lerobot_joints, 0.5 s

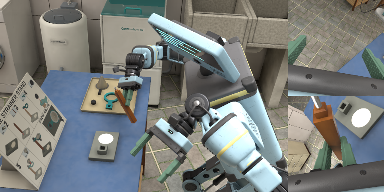R joints 94 51 -60 124 -86 55 23, 452 -70 163, 14 79 -60, 72 -50 -48, 19. L joints 80 111 -3 138 81 -98 -108, 338 487 391, 62 55 -56, 65 -76 -1, 110. Torso joints 379. Base. Camera 340 1121 1091, 2 -80 -59, -100 -5 3
{"right_j1.pos": 93.7, "right_j2.pos": 51.3, "right_j3.pos": -60.0, "right_j4.pos": 124.2, "right_j5.pos": -86.1, "right_j6.pos": 54.8, "right_j7.pos": 23.0, "right_grip.pos": 17, "left_j1.pos": 79.9, "left_j2.pos": 111.2, "left_j3.pos": -3.4, "left_j4.pos": 138.1, "left_j5.pos": 81.3, "left_j6.pos": -98.2, "left_j7.pos": -107.8, "left_grip.pos": 100, "t1.pos": 378.7, "forward.pos": 0.0, "left.pos": 0.0, "turn_left.pos": 0.0}

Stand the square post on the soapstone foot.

{"right_j1.pos": 94.2, "right_j2.pos": 42.7, "right_j3.pos": -60.8, "right_j4.pos": 119.7, "right_j5.pos": -87.1, "right_j6.pos": 55.2, "right_j7.pos": 2.4, "right_grip.pos": 0, "left_j1.pos": 79.9, "left_j2.pos": 111.1, "left_j3.pos": -3.5, "left_j4.pos": 138.1, "left_j5.pos": 81.3, "left_j6.pos": -98.2, "left_j7.pos": -107.8, "left_grip.pos": 100, "t1.pos": 378.7, "forward.pos": 0.0, "left.pos": -0.2, "turn_left.pos": 0.0}
